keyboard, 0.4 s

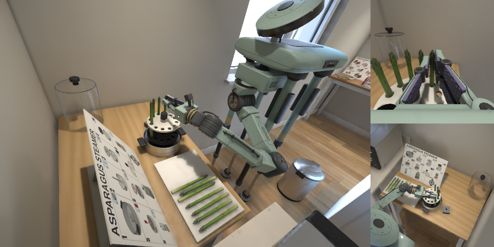R -34 369 659, -70 6 71, 71 -2 70, 10. Base. Camera 1423, 7 59 81, 99 -12 0

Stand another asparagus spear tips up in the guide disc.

> f1 x3
